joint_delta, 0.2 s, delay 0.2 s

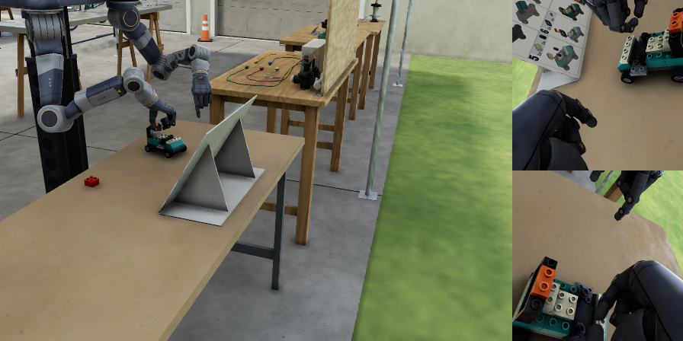R joints 36 21 -55 103 42 -85 -37, 421 -49 90, 0 0 -100, 40 92 0, 0, tips 18 35 106, 19 55 108, 7 43 74, -10 40 66, -21 39 60. L joints 67 40 -78 104 62 -77 -34, 441 172 112, 0 0 -100, -54 84 0, 52, tips 14 -1 124, 15 -93 126, 6 -43 74, -10 -41 66, -22 -39 59. Torso joints 563. Base. Camera 1378 -1465 684, -35 85 -40, 92 40 4

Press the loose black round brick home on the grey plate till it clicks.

R515462492467479536453500t500506500i501496500m500500500r500500500l500500500 L500500500500500500500501t500500500i500500500m500500500r500500500l501500499 B500500500
